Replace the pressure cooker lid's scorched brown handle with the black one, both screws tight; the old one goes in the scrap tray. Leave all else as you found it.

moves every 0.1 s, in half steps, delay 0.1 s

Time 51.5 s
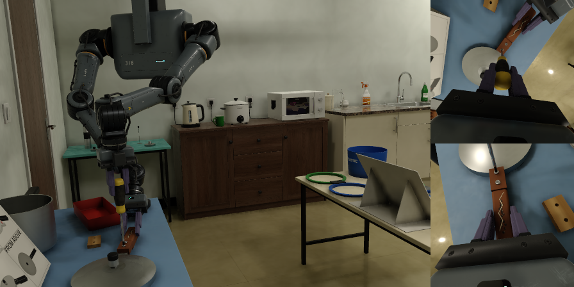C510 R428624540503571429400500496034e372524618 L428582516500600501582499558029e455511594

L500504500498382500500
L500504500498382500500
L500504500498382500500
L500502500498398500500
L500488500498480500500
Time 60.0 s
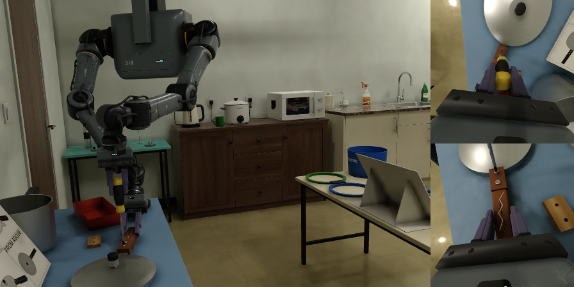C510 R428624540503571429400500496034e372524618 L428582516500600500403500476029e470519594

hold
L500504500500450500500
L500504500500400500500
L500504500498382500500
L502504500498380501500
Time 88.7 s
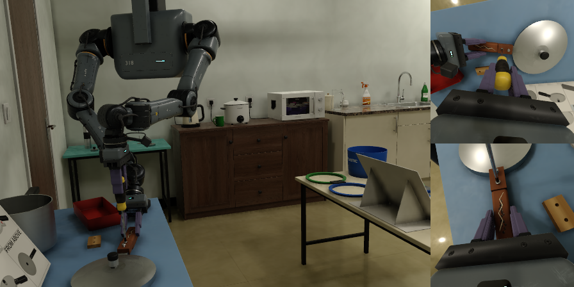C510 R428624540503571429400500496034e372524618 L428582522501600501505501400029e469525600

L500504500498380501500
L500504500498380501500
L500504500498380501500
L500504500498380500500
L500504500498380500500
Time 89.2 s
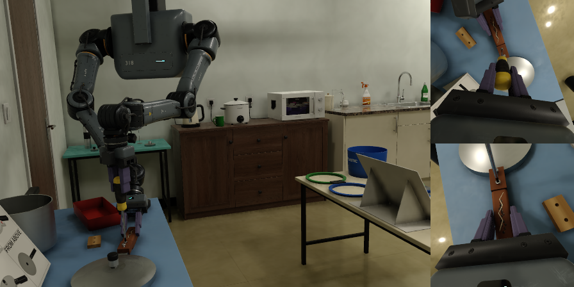C510 R428624540503571429400500496034e372524618 L428582523501600501592500461029e468527603

L500504500498380501500
L502504500498380501500
L500504500498380501500
L500504500498382500500e475482492
L500504500498382500500
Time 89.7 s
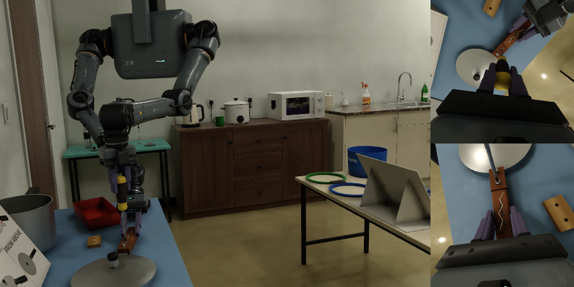C510 R428624540503571429400500496034e372524618 L428582523500600501575499566029e465524602

L500504500498380500500
L500504500496380499500
L500504502496380499500
L500502502498396501500e478484497
L500488500498480501500
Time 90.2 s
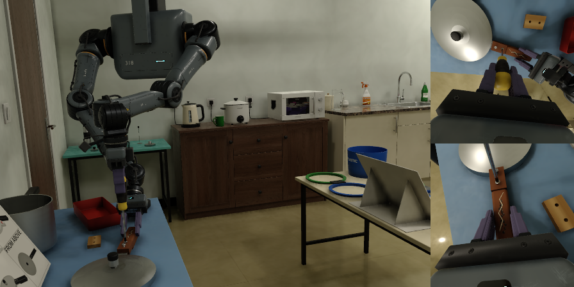C510 R428624540503571429400500496034e372524618 L428582523501600501474499597029e456516598

L500474498498570501500e534528506
L502482499500610500500
L504500501502616500500
L500506500502616500500
L499504498500616502500
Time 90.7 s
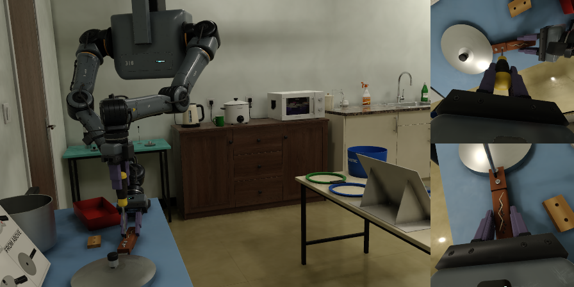C510 R428624540503571429400500496034e372524618 L428579523500600500544499590029e462522600

L499502496500616502500
L500504498500616500500
L499502498500618500500
L498502500500618500500
L498500500500616500500
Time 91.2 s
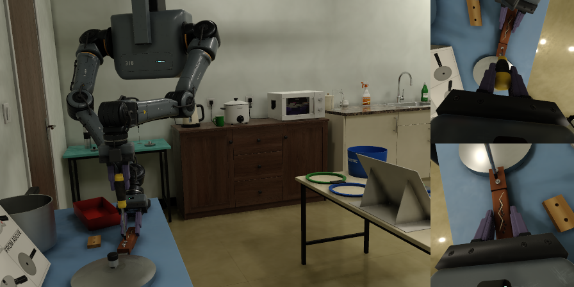C510 R428624540503571429400500496034e372524618 L428580522500600500600500499029e467526602

L498500501502616500500
L498500501502616500500
L498500501500616502500
L498498501500616502500
L500500502500618500500
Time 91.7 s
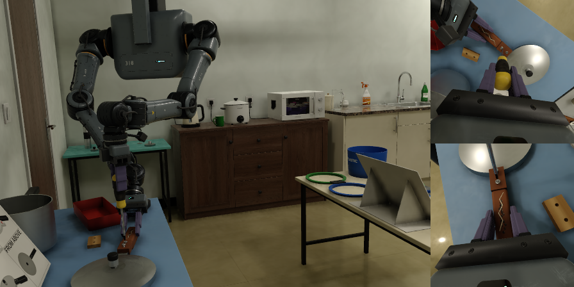C510 R428624540503571429400500496034e372524618 L427580522500600500532500405029e469527602

L500500500500618500500
L500498500500616500500
L500498502500616500500
L500500502500616500500
L502500500500616500500
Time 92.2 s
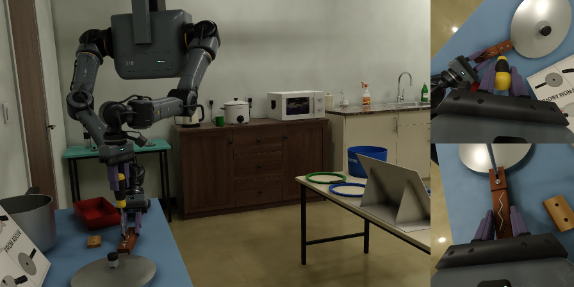C510 R428624540503571429400500496034e372524618 L427580523500600499437499423029e470524599

L504500501502608499500
L502500500502568500500
L498504500
L500510502500502500500
L500512500
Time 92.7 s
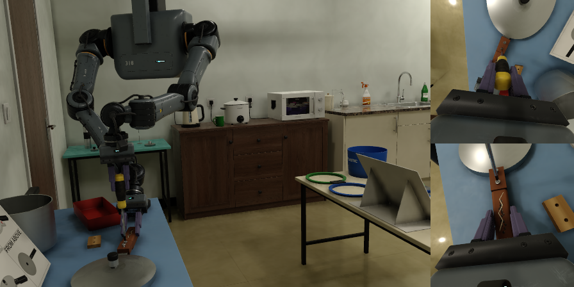C510 R428624540503571429400500496034e372524618 L427581523500600500403500475029e471520594

L500510500
hold
hold
hold
L500504500500450500500
L500504500500400500500
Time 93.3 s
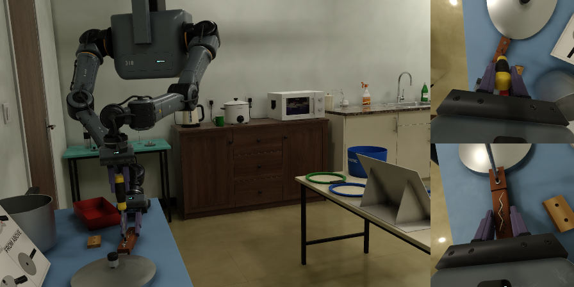C510 R428624540503571429400500496034e372524618 L427582523500600500403500475029e471519593

L500504500498382500500
L500504500498380501500
L500504498500380502500
L500504498500380502500
L500504498498380501500
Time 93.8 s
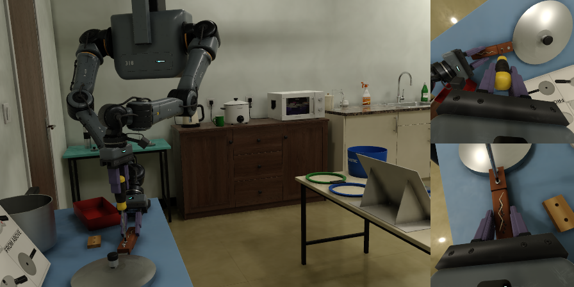C510 R428624540503571429400500496034e372524618 L428582523501600500472501404029e470525600

L500504500498380501500
L500504500498380501500
L500504500498380501500
L500504500498380501500
L500504500498380500500
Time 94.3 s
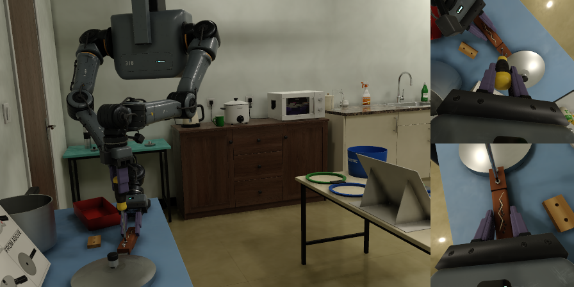C510 R428624540503571429400500496034e372524618 L428582523500600501574500433029e469527603

L500504500498380500500
L502504500498380501500
L502504500498380501500
L500504500498380500500
L500504500498380500500e473480491
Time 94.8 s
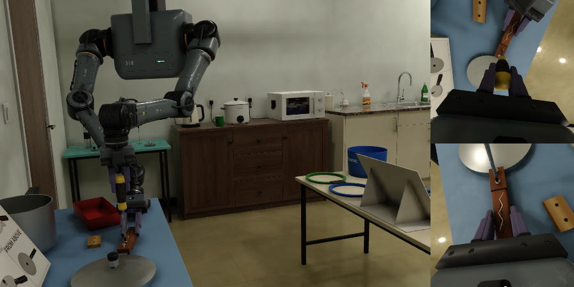C510 R428624540503571429400500496034e372524618 L428582523500600501588499548029e465525602

L500504500498380501500
L500504500498380501500
L500504500498380500500
L500504500498380500500
L500502502496396501500e480484499
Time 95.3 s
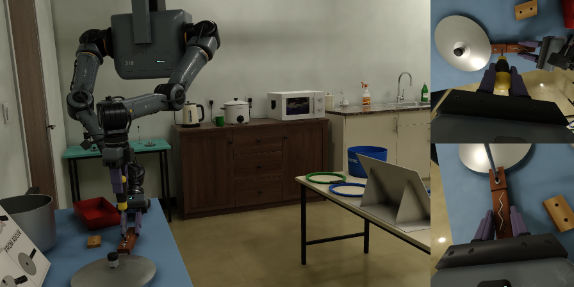C510 R428624540503571429400500496034e372524618 L428582523500600501506499600029e458518599

L500488502496480501500e511512507
L500474498498570501500e535530507
L502482499500610500500
L502500499502616500500
L502506500502618500500
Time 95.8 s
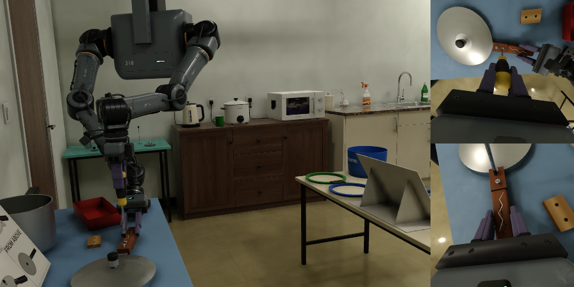C510 R428624540503571429400500496034e372524618 L428578522500600500512500599029e461520599

L500504498500618502500
L499502498500616502500
L499502498500616500500
L499502498500616500500
L498502500500616500500
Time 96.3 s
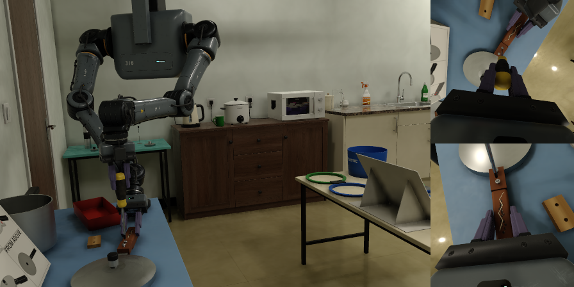C510 R428624540503571429400500496034e372524618 L428579522500600500595500532029e466526602

L498500500500616500500
L498500500500618500500
L498500501502618500500
L498500501502616500500
L498500501500616500500
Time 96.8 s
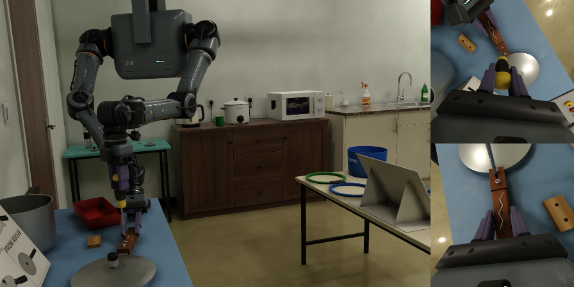C510 R428624540503571429400500496034e372524618 L428580522500600500570500428029e469527603

L500500502500616500500
L500498502502616500500
L500498500502618500500
L500500500500618502500
L501500502500616502500
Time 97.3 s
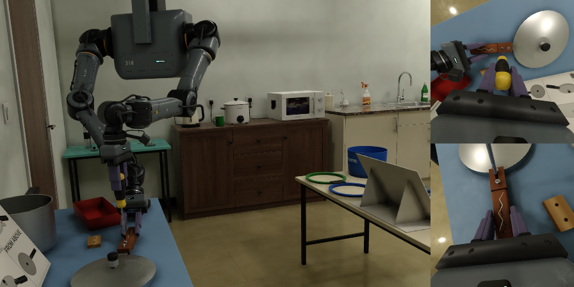C510 R428624540503571429400500496034e372524618 L427580523501600500466500406029e469525600

L501498502500616500500
L502500500500608498500
L502502500502566500500
L500504500502522500500
L500510500
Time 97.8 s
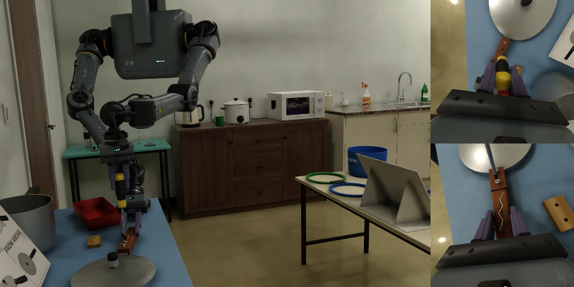C510 R428624540503571429400500496034e372524618 L428580523500600500403500474029e471520594

L500512500
L500508500
hold
hold
hold
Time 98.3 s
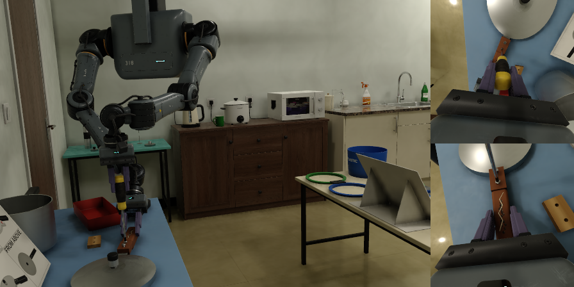C510 R428624540503571429400500496034e372524618 L427582523500600500403500475029e471519593

L500504500498450500500
L498504500498400500500
L500504500498382500500
L500504498498382501500
L500504498500380502500
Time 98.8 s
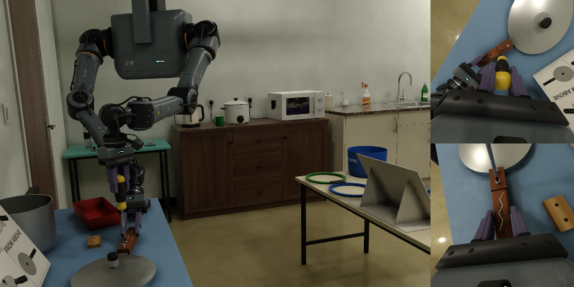C510 R428624540503571429400500496034e372524618 L427582523501600500442501419029e470523597

L500504498500380502500
L500504498498380501500
L500504500498380501500
L502504500498380501500
L502504500498380501500
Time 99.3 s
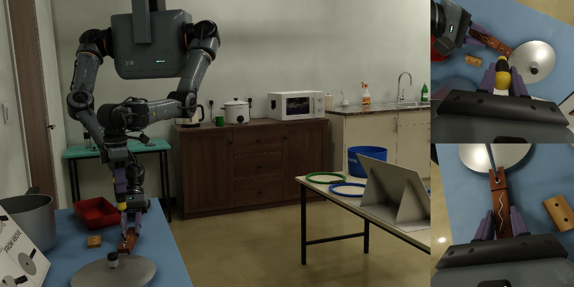C510 R428624540503571429400500496034e372524618 L428582522501600501548500412029e469526602

L500504500498382500500
L500504500498382500500
L502504500498380500500
L502504500498380500500
L500504500498380500500
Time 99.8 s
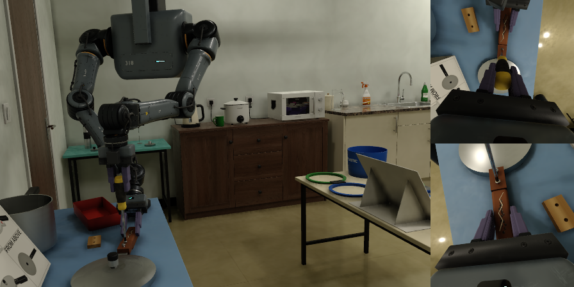C510 R428624540503571429400500496034e372524618 L428582523500600501600500505029e467527603

L500504500498380500500
L500504500498380501500e475480492
L500504500498380501500
L500504500498380500500
L500504500498382500500
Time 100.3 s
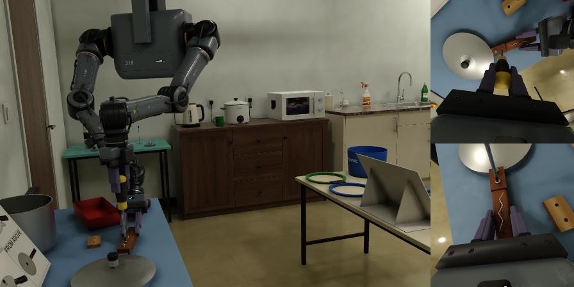C510 R428624540503571429400500496034e372524618 L428581523500600501528499596029e460520599

L500504500498380501500
L500502502498396501500e480486497
L500488500498480501500
L500474500498570501500e535530507
L500482498498610500500
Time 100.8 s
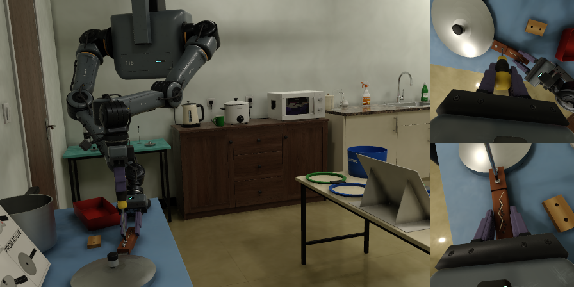C510 R428624540503571429400500496034e372524618 L428580522500600500479500598029e456516598

L504500499500616500500
L502506499502618500500
L500504498500618500500
L499502498500616500500
L498504500502616500500
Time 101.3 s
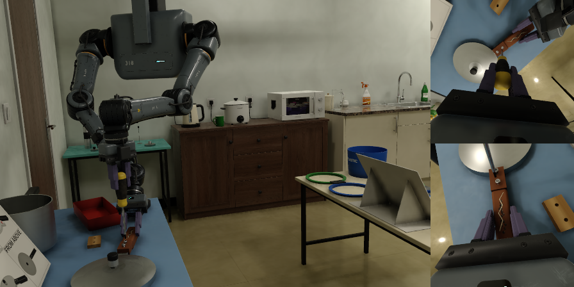C510 R428624540503571429400500496034e372524618 L428579522500600500579500561029e465524601

L499502498501616502500
L498500500500616502500
L498500500500616500500
L498500500500618500500
L498500500500618500500
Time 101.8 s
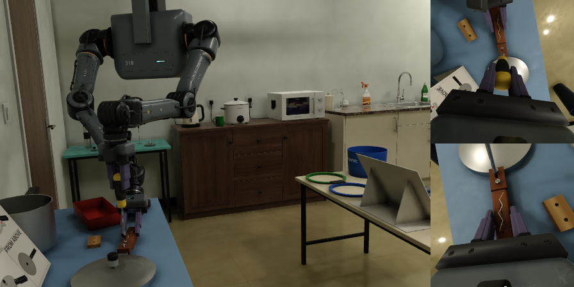C510 R428624540503571429400500496034e372524618 L428580522501600500590500456029e468527603

L498500501500616500500
L497500503502616500500
L500500502502616500500
L500498502500616500500
L500498502500616502500
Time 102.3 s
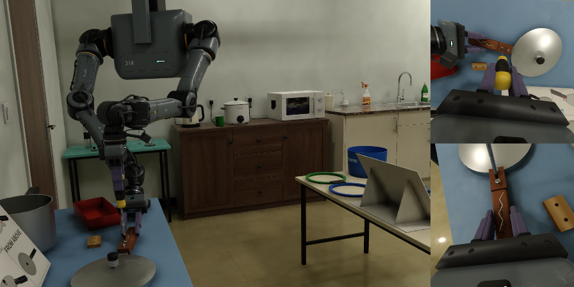C510 R428624540503571429400500496034e372524618 L427580523501600500499500400029e469526601

L500500502502618500500
L502500500500618500500
L502498500500616500500
L501500502502608500500
L502502500502566500500
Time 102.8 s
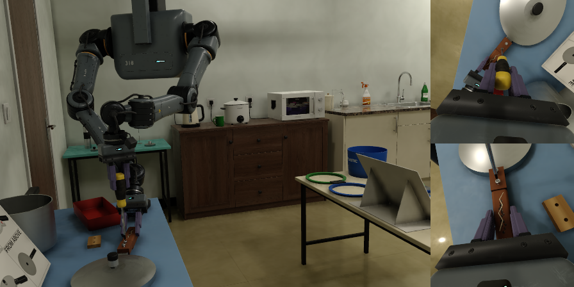C510 R428624540503571429400500496034e372524618 L427580523500600500410500457029e470522596

L500504500500522500500
L500510500
L500512500
L500508498
hold
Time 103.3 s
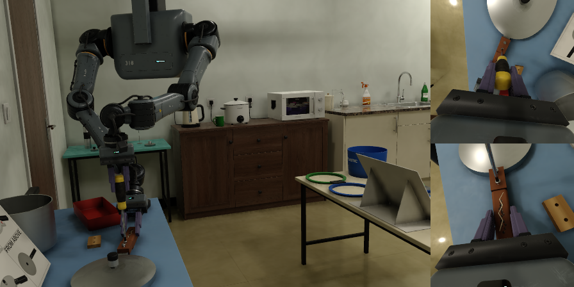C510 R428624540503571429400500496034e372524618 L427581523500600500403500475029e471519593

hold
hold
L500504500498450501500
L500504500498400500500
L498504500498382500500
L500504498498382500500
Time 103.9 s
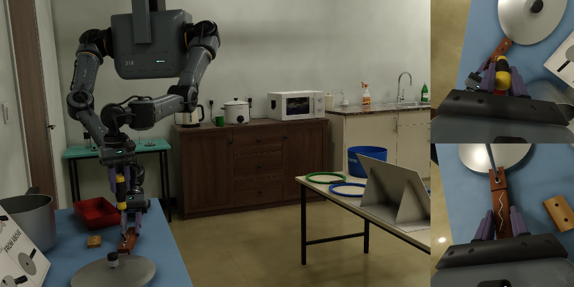C510 R428624540503571429400500496034e372524618 L427581523500600500418501442029e470521596

L500504498498380501500
L502504499498380501500
L500504498498380501500
L500504498498380501500
L502504500498380501500
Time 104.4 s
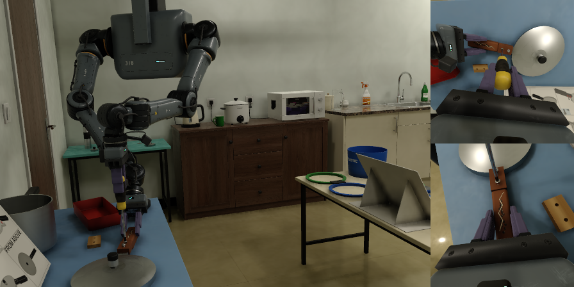C510 R428624540503571429400500496034e372524618 L427581522501600501516501401029e469526601

L502504500498380501500
L500504500498380500500
L500504500498382500500
L502504500498380500500
L502504500498380500500
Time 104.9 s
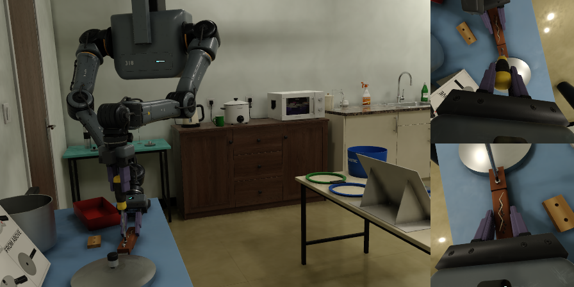C510 R428624540503571429400500496034e372524618 L428581522500600501596500471029e468527603

L500504500498380500500
L500504500498380500500
L500504500498380501500
L500504500498380501500e471478491
L500504500498380500500
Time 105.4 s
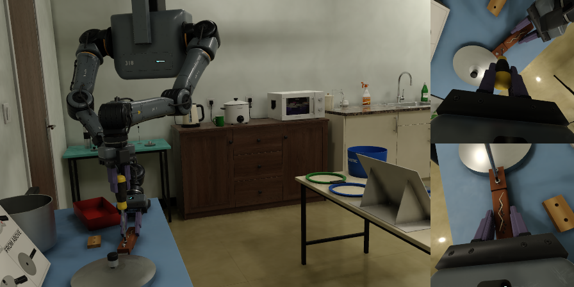C510 R428624540503571429400500496034e372524618 L428581523500600501567499574029e464524601

L500504500498380500500
L500504500496380501500
L500502502496396501500e480486499
L500488500498480501500
L500474498498568501500e535528507
